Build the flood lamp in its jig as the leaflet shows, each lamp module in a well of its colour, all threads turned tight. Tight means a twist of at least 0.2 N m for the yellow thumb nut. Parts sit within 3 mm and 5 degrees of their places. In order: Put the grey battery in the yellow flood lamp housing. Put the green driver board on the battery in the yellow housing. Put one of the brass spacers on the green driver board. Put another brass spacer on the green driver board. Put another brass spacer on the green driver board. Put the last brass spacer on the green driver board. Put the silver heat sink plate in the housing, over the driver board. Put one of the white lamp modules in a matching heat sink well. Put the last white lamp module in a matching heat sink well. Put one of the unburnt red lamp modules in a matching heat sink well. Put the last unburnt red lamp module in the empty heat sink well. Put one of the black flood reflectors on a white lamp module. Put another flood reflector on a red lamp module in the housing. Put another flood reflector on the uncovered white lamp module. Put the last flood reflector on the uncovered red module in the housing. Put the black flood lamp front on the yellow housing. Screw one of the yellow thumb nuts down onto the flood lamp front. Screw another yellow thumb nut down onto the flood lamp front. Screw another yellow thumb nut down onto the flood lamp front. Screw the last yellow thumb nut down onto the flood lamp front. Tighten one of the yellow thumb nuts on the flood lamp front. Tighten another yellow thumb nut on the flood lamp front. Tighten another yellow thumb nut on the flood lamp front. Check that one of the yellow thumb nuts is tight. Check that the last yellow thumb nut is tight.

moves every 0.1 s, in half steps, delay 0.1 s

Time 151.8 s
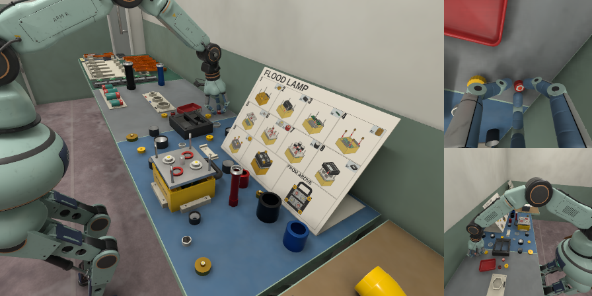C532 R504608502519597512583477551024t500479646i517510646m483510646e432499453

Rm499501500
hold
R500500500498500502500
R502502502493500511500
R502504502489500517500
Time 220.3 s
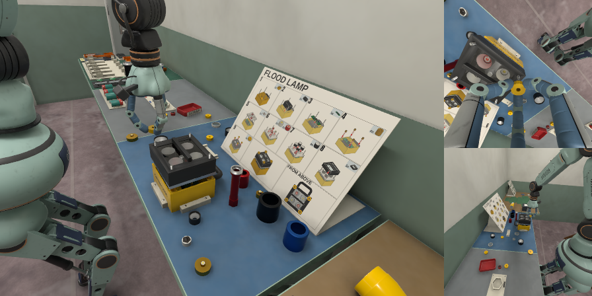C532 R464570383500600500434500575019t500483646i515509646m485509646e400453405

R500528500498500500500
R500524500
R500518500
R500514500
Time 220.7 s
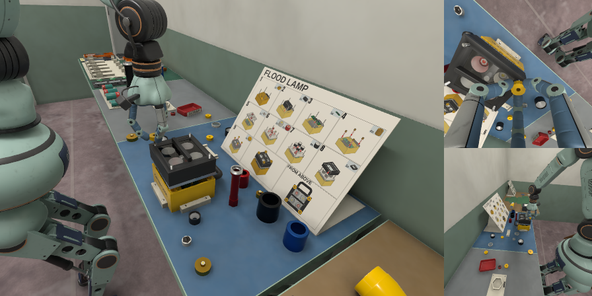C532 R464575383500600499434501575019t500483646i515509646m485509646e403454405

R500514500
R500512500
R500508500
hold
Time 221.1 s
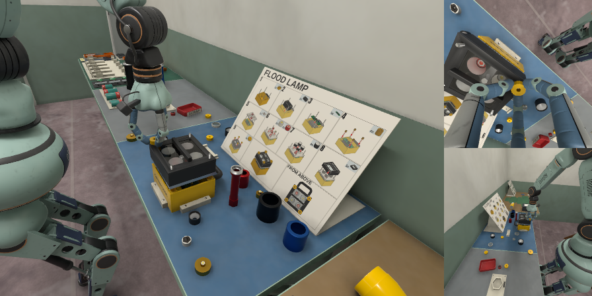C532 R464578383500600499434501575019t500483646i515509646m485509646e405455404

hold
R500502500500544500500
R500502500500590500500
R500502500500604502500
R500502500500606502500
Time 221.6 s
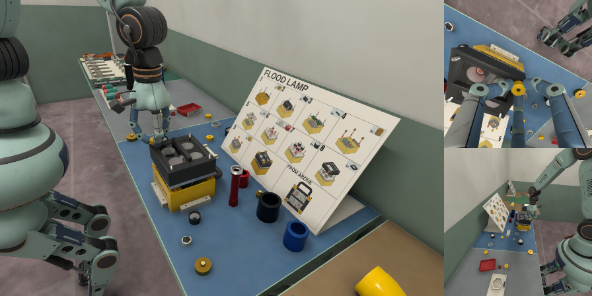C532 R464578383500600499461501592019t500483646i516509646m485509646e405455404

R500502500500606500500
R500502500500608500500
R500502500500608500500
R500502500500606500500m513490492
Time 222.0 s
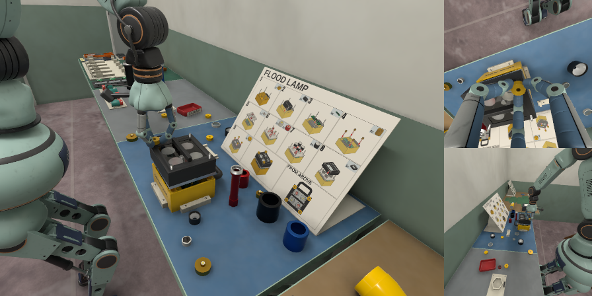C532 R464578383499600499540501592019t500483646i516509646m485509646e405455404

R502502500500606502500
R502502500500608502500
R500502500500608500500
R500502500500606500500
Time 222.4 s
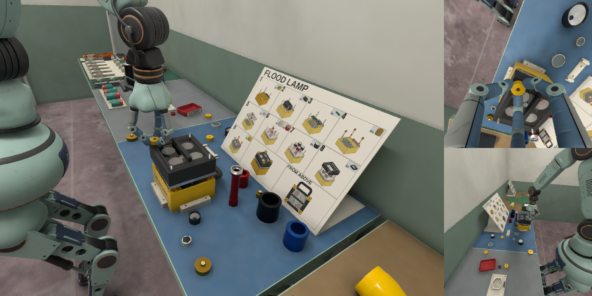C532 R464578383498600500593501536019t500483646i516508646m485509645e406456404

R502502500500606500500
R502502500500608500500
R502502500500608500500
R502502500500606500500
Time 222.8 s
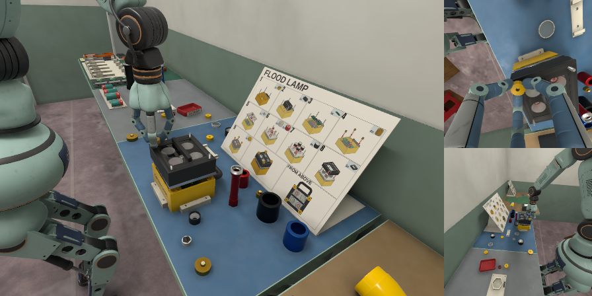C532 R464578383499600501591501459019t500483646i515508646m485508645e406455404

R502502500500608500500
R502502500500608500500
R502502500500608500500
R502502500500608500500
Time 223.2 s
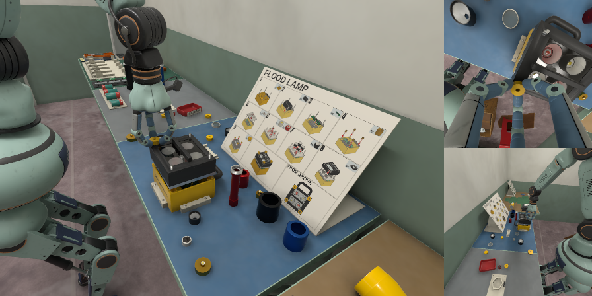C532 R464578383500600501534501406019t500483646i515508646m485508646e405455404

R502502500500608500500
R502502500500606500500
R502502500500606500500
R502502500500606500500
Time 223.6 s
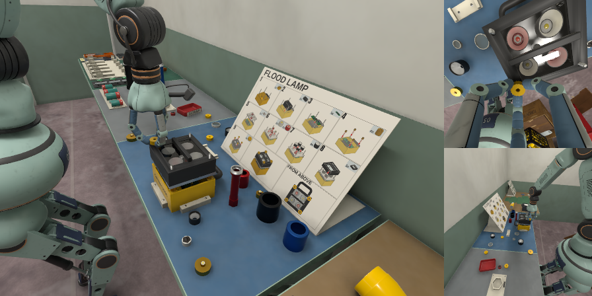C532 R464578383501600501456501410019t500483646i515509646m484508646e405455404

R502502500500606502500
R502502500500606502500
R502502500500608500500
R500502500498602500500
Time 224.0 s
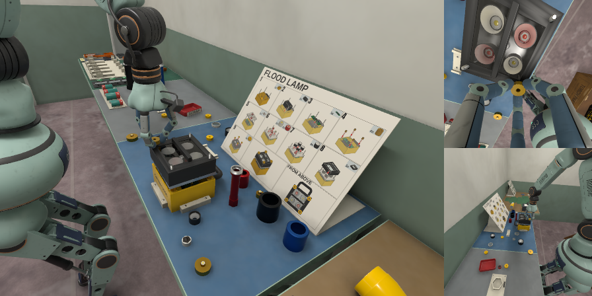C532 R464578383501600500405501468019t500483646i515509646m484509646e405455404

R500502500500562500500
R502502500500522500500
hold
hold
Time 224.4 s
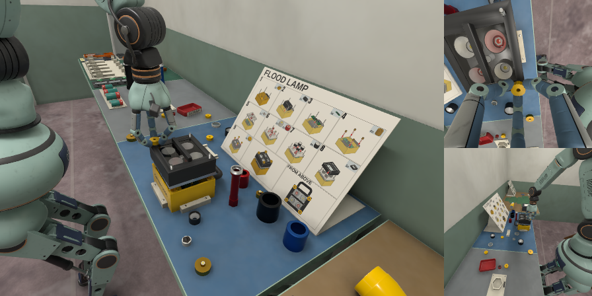C532 R464578383501600499401501516019t500483646i515509646m484509646e405455404

R502502500502494502500t500509496i489494494m511493495
R500502500502482502500t500503499i496498499m504497499
R500502500500446502500t500499500i501500500m499501500
R500502500500410500500t500497500i503501500m498502500
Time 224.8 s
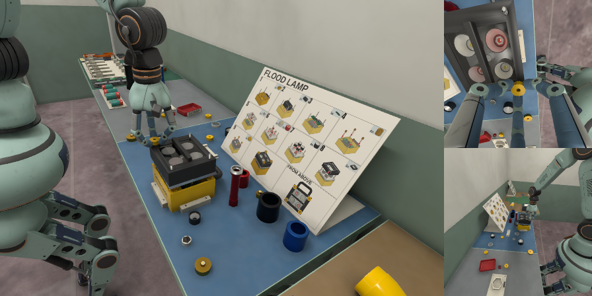C532 R464578383500600500400500510020t500483646i515510646m484509646e405455404

R500502500500394500500t500497500
R500502500500388500500m499501500
R500500500500390500500
R500500500500390500500t500498500i501500500
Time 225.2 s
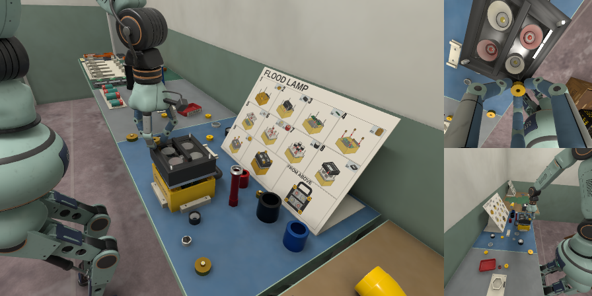C532 R464579383500600500420500440025t500480646i518511646m482510646e405455404

R500500500502390500500m499501500
R500500500502390500500i502501501
R502500498500392498500t500499500
R500500500500392498500m499501500
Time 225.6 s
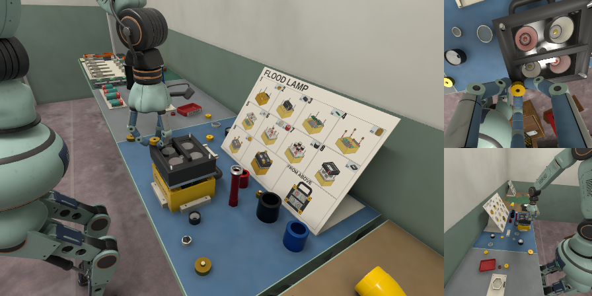C532 R464579383500600500492500400028t500478646i518511646m481511646e406455404

R500500500500390500500
R500500500500390500500
R500500500500390500500
R500500500500388500500
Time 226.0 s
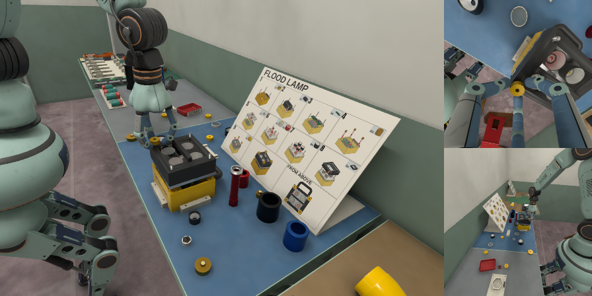C532 R464579383500600500567500426030t500477646i520511647m480512646e405455404

R500500500500390500500
R500500500500390500500
R500500500500390500500
R500500500502390500500
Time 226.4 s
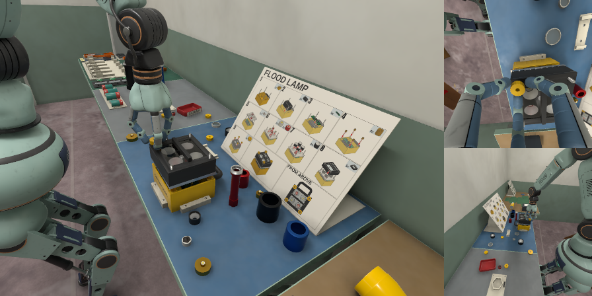C532 R464579383500600500600500501030t500477646i520511647m480512646e405455404

R500500500502390500500
R500500500500390498500
R500500500500390498500
R500500500500390500500
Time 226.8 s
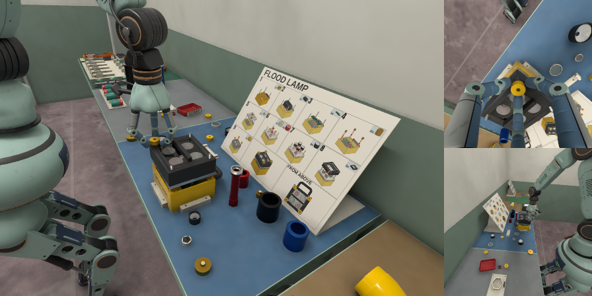C532 R464579383500600500567500574030t500477646i520511647m480512646e405455404

R500500500500390500500
R500500500500390498500
R500500500500388498500
R500500500500390500500
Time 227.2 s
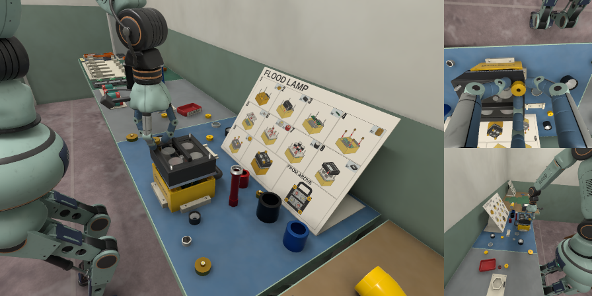C532 R464579383500600500490500599030t500477646i520511647m480512646e405455404

R500500500500390500500
R500500500500398498500
R500500500500436498500
hold
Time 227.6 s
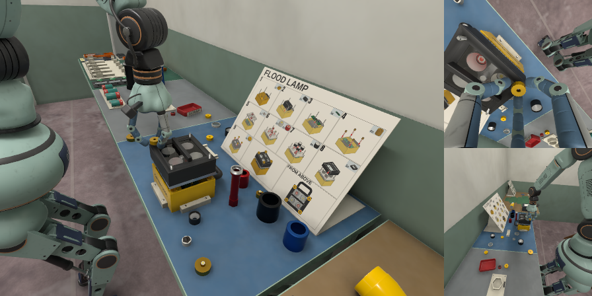C532 R464579383500600500421500561030t500477646i520511647m480512646e405455404

hold
hold
R500500500500506500500t500504500i496497500m503498500
R500500500500518500500
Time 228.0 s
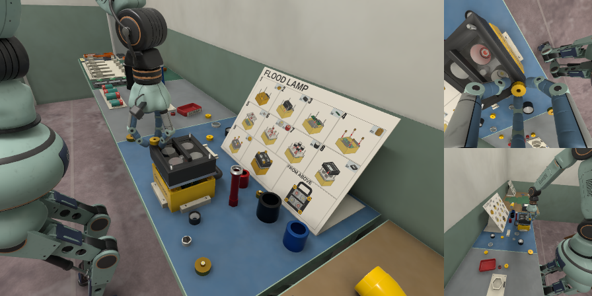C532 R464579383500600500415500553030t500477646i520511647m480512646e405455404

R500500502500554502500t500504500i496497500m503498500
R500500502500590502500t500504500i499499500m504498500
R500500500500608500500t500501500i497500499m501500500
R500500500500610500500t500503499i492497497m505497498
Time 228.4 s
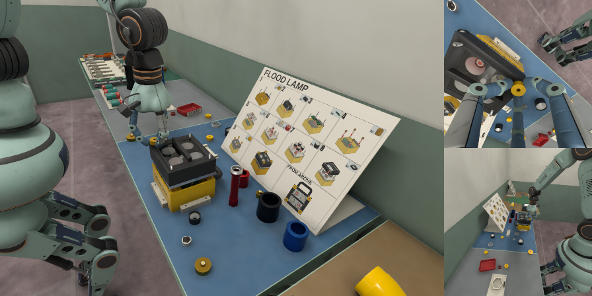C532 R464579383500600500442500581023t500481646i518509647m483510646e406455404

R500500500500610502500t500507496i487494494m508494495
R500500500500612502500t500509496i485494493m511493494
R500500500500610500500i487494493
R500498500500610500500t500508496m509494495
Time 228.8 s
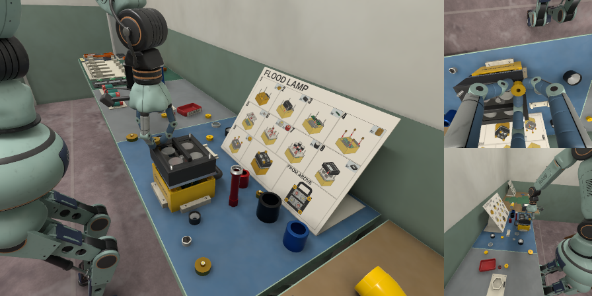C532 R464579383500600500522500598020t500482646i516508647m485509646e406455404

R500498500500612502500
R500498500500612502500
R500498500500610500500
R500498500500610500500
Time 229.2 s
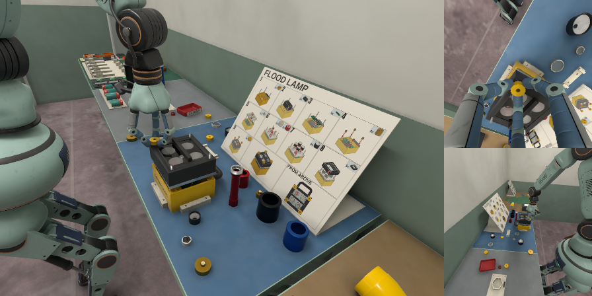C532 R464579383500600500587500549020t500482646i516508646m485509646e406455404

R500498500500610502500
R500498500500610502500
R500498500500610500500
R500498500500610500500
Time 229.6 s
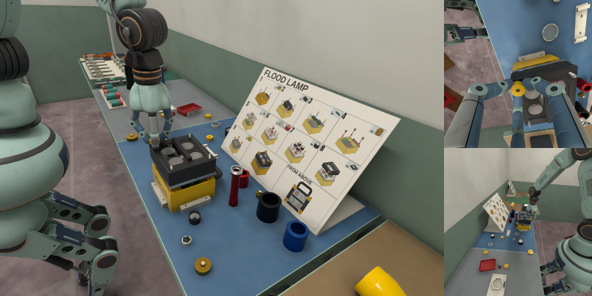C532 R464579383500600500595501468020t500482646i516508646m485509646e406455404

R500498500500612500500
R500498500500612502500
R500498500500610502500
R500498500498612500500
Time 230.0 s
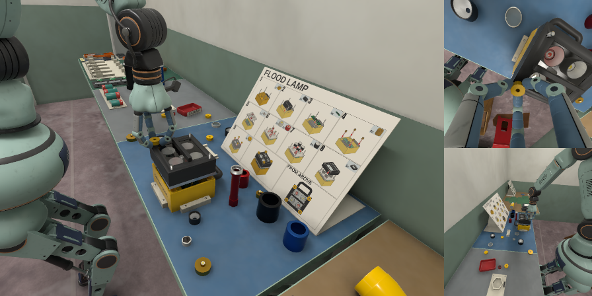C532 R464579383500600501540501408020t500482646i516508646m484509646e406455404

R500498500498610500500
R500498500500610500500
R500498500500610500500
R500498500500610500500
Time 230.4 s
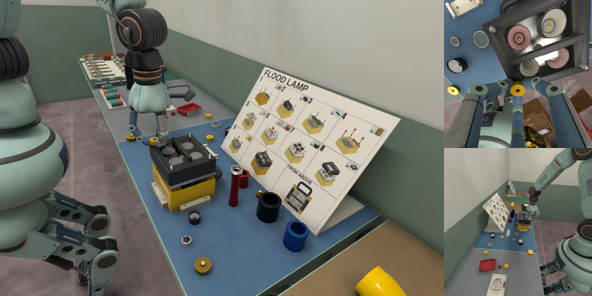C532 R464579383500600500458500409020t500482646i516508646m484509646e406455404

R500498500500612500500
R500498500500610500500
R500498500500610502500
R500498500500602502500
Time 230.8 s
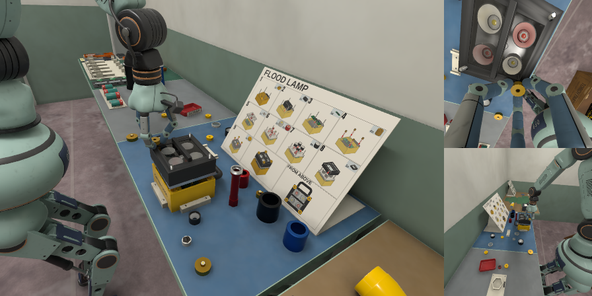C532 R464579383500600500405500470020t500482646i516508646m484509646e405455404

R502498500500564500500
R500496500500524500500
Rt500507497i490495495m508495496
Rt500506498i492496496m507496497
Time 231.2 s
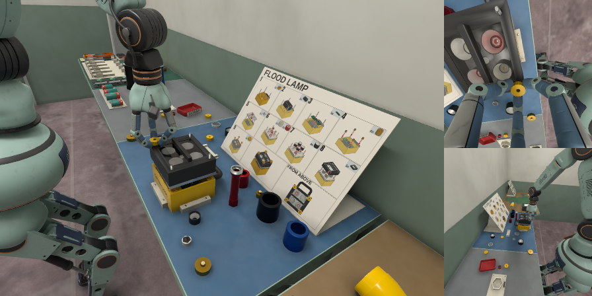C532 R464579383500600501402500519020t500482646i516508646m484509646e406455404

R500498500t500505498m506497497
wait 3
R500496500
hold
hold
R500496500500494500500t500504498i494497498m505497498
R500496500500482500500t500501499i498499499m502499499
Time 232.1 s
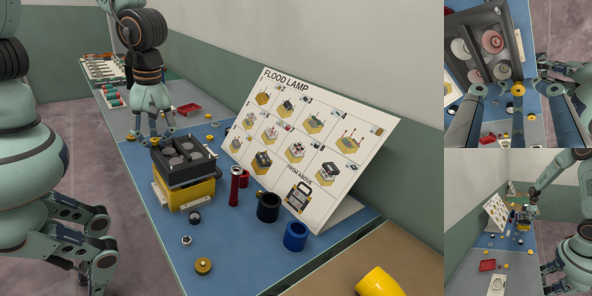C532 R464579383500600501402500519020t500482646i516508646m484509646e406455404

R500496500500446498500t500499500i501500500m499501500
R500496500500410498500t500497500i503501500m497502500
R500498500500394500500t500497500
R500500500500392500500
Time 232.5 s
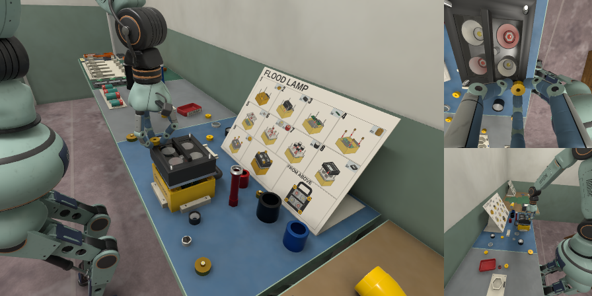C532 R464578383500600500402500479024t500481646i517510647m482510646e405455404

R500500500500390500500i502501500m500501500
R500500500500390498500t500499500m500501500
R500500500500390498500i501501500
R500500500500390500500t500499501
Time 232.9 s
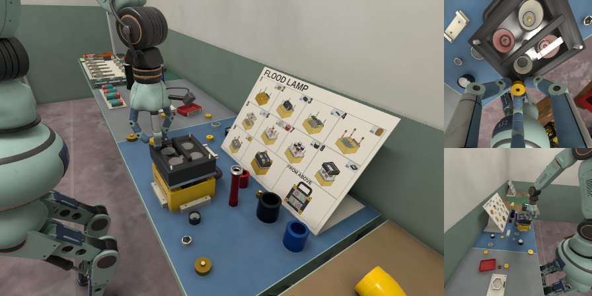C532 R464578383500600500449500414028t500478646i519510647m481511646e405455404

R500500500500390500500
R500500500500388500500m499500501
R500500500500390500500
R500500500500390500500
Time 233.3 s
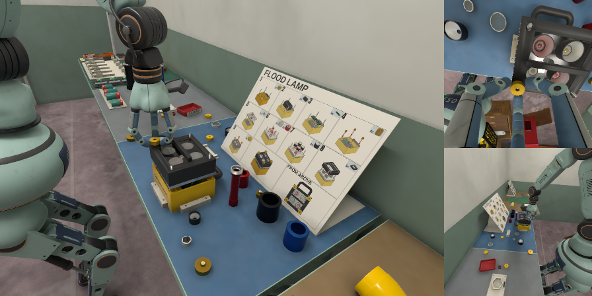C532 R464578383500600500530500405029t500477647i520511647m481511646e405455404

R500500500500390500500
R500500500502390500500
R500500500502390500500
R500500500500390500500
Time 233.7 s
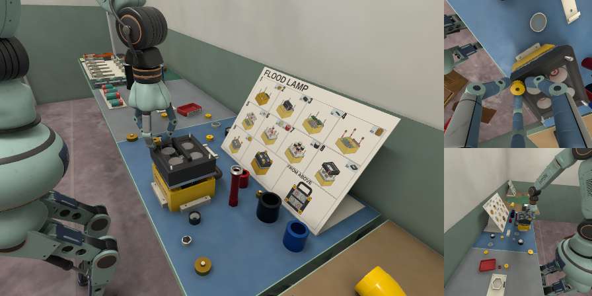C532 R464578383500600500591500458030t500477647i520511647m480512647e405455404

R500500500500390498500
R500500500500390498500
R500500500500388500500
R500500500500390500500
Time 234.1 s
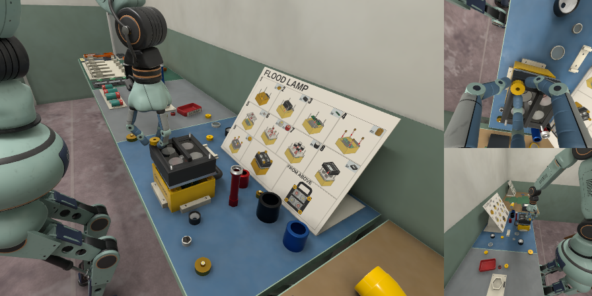C532 R464578383500600500592500539030t500477647i520511647m480512647e405455404

R500500500500390500500
R500500500500390500500
R500500500500392498500
R500500500500390498500
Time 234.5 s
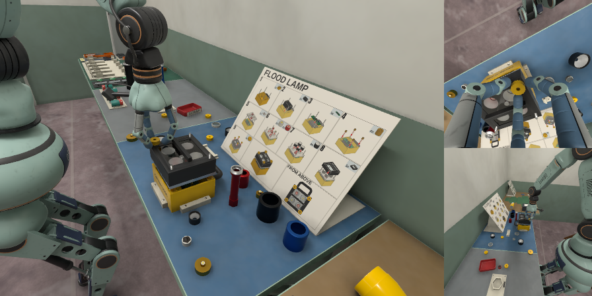C532 R464578383500600500533500595030t500477647i520511647m480512647e405455404

R500500500500390500500
R500500500500388500500
R500500500500390500500
R500500500500398498500
